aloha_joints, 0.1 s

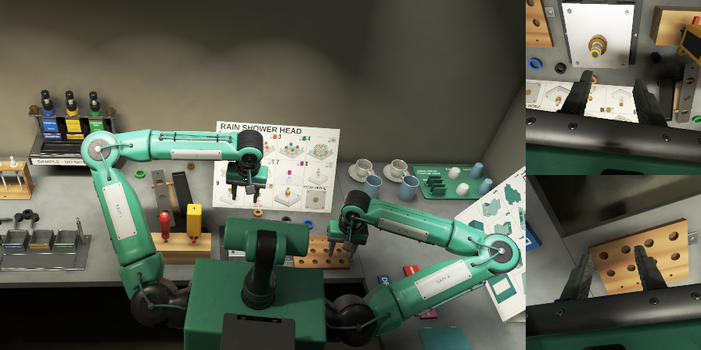R joints 137 63 -112 140 -62 88 -107, 342 -251 115, 1 0 -100, 0 100 0, 50. L joints 132 28 -89 114 126 -93 84, 399 54 258, 10 0 -99, 4 100 0, 50. Torso joints 478. Base. Camera -611 53 1306, 73 -3 -69, 5 -99 9
[2.302, 0.495, -1.558, 1.982, 2.202, -1.627, 1.474, 0.45, 2.390, 1.104, -1.952, 2.450, -1.080, 1.538, -1.875, 0.46, 0.478, 0.000, 0.000, 0.000]

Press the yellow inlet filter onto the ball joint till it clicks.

[2.335, 0.519, -1.516, 1.901, 2.318, -1.732, 1.430, 0.45, 2.390, 1.104, -1.952, 2.449, -1.079, 1.539, -1.876, 0.46, 0.477, 0.000, 0.000, 0.000]
